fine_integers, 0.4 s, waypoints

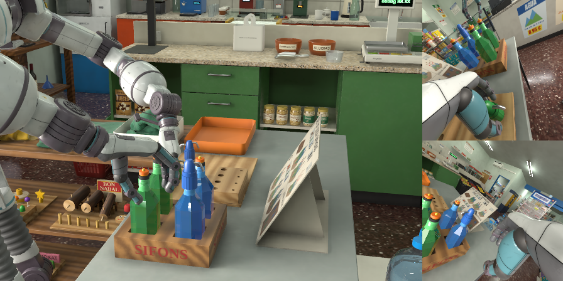R 481 -446 255, 30 10 -95, 89 32 32, 49, tips 22 23 153, 30 93 154, 6 93 154. L 506 115 49, 0 1 -100, -22 98 1, 53, tips 21 -21 153, 33 -95 155, 9 -95 154. Camera 538 -1571 743, 6 95 -32, 100 -6 1
48063,-44558,25532,16885,23913,3886,4938,2152,2325,15302,2970,9326,15440,599,9280,15403,50562,11500,4867,3436,-31226,-96,5293,2149,-2128,15307,3345,-9468,15470,879,-9455,15407

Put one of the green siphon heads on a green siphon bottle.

48064,-44569,25541,16881,23913,3895,4966,2160,2306,15285,2966,9340,15415,595,9259,15422,50568,11493,3384,3569,-31247,40,5268,2166,-2115,15306,3347,-9489,15467,877,-9476,15412
